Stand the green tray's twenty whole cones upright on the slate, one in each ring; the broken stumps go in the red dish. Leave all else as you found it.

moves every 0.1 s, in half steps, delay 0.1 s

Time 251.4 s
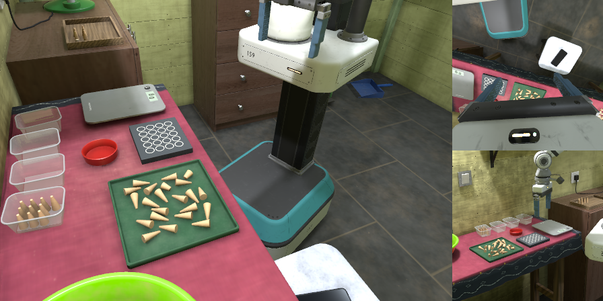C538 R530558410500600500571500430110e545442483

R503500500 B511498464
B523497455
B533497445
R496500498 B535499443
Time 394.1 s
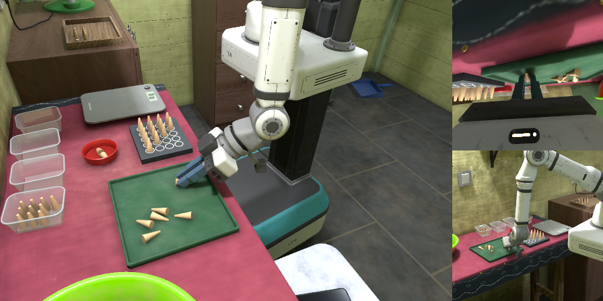C538 R481622377424564487516500401011e527493405

R502476501500498500497
R502476501503492497500
R500484506505484494500
R498490512508470488500
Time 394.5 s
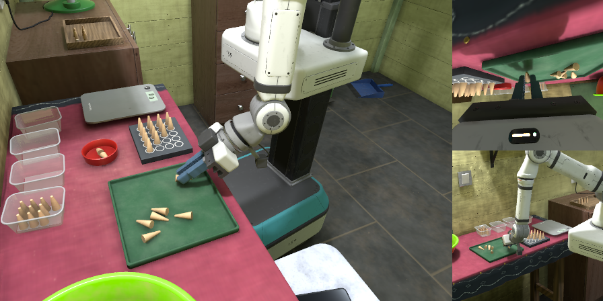C538 R481618378426565485520501402011e526488407

R500488521511458481500
R499488528512452476500
R500490531515452476500
R500494531514454478500
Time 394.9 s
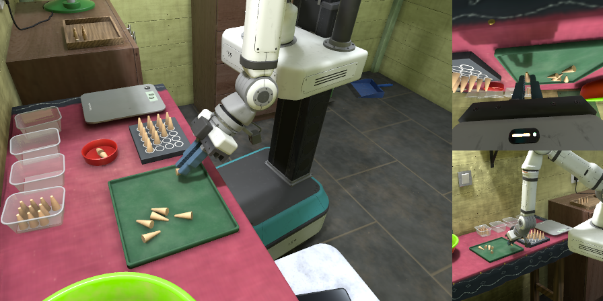C538 R481616381438574473543503410011e520481413

R501494530514456478500
R502494531515456479500
R501494533516456482500
R501496533517454486500
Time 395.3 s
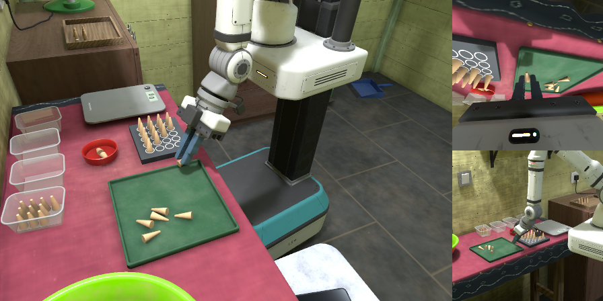C538 R481615387460585465569503428011e510473423

R500496531520456486500
R501498530524464484500
R501498530530474481500
R500498531534490479500
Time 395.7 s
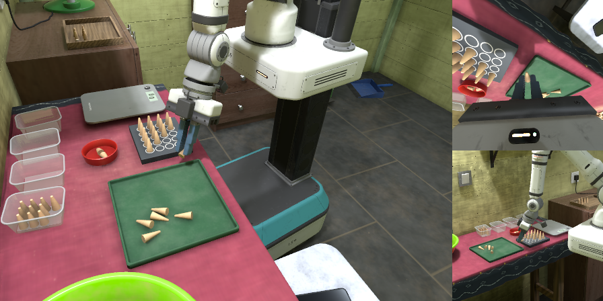C538 R481614394480593469587503451011e503469431

R500498531538500477500
R501498530540496481500
R500498531542480488500
R498498533541456498500
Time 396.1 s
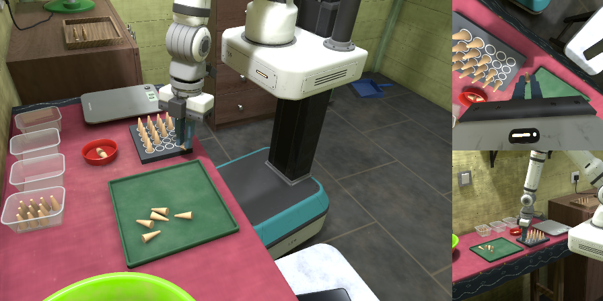C538 R481614400495600492590501457011e500468433

R500498534540438505500
R501500533541428511500
R500500531541424517500
R497502531544422519500
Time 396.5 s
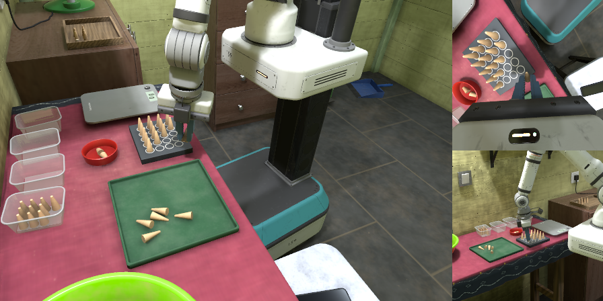C538 R481614407490598518599511495011e503470429

R498502533546420520500
R497502531547418522500
R497502531549416523500
R497504529549416523500
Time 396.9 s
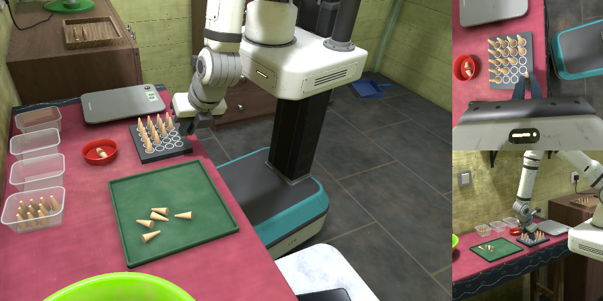C538 R480614413462586534584516552011e511475421

R496504523547418522500
R494504516535436517500
R495504509522460511500
R497504503509482505500
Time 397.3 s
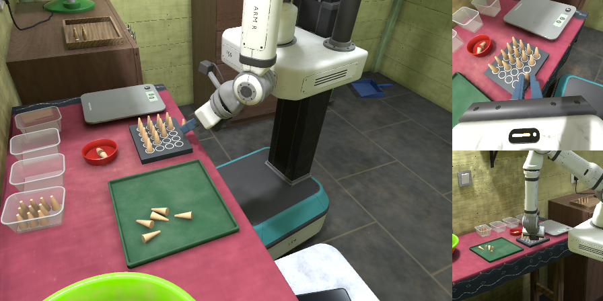C538 R479615418433568529542503591011e521482412

hold
hold
R500498500500500500500
hold
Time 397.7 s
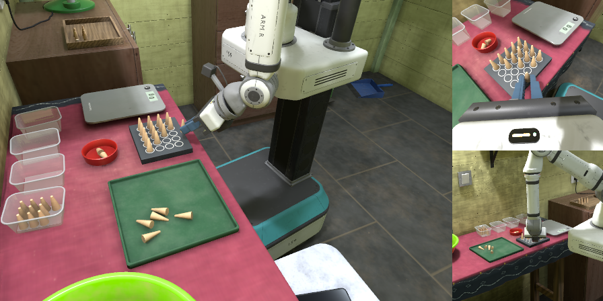C538 R479615418429565526535500594011e522484411

R492502503
R479508509501500498500
R468512512
R468514512503500500500
R475512510
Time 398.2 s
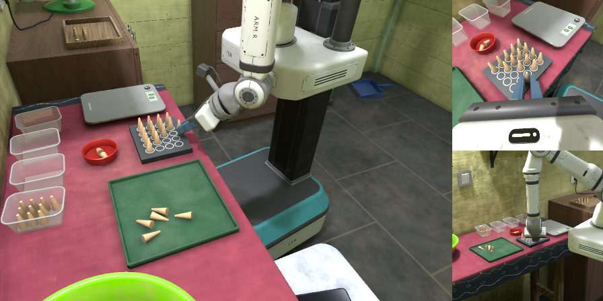C538 R476617419429566527535499594011e518485411

R485510505
R493508502
hold
R500502500500500500508
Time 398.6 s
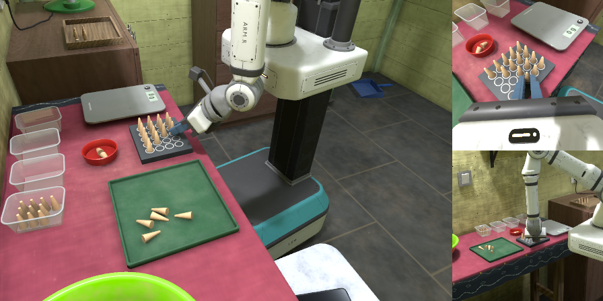C538 R472619421429565527535498594011e515488410

hold
hold
hold
R506494500
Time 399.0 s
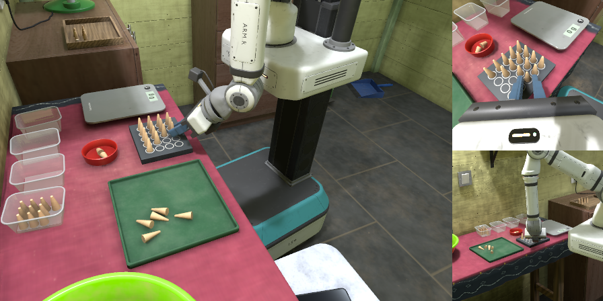C538 R472619421429565527535498594019e515488410

R514486496
R518482489497498497500
R517484480491496492500
R515488460477494478500
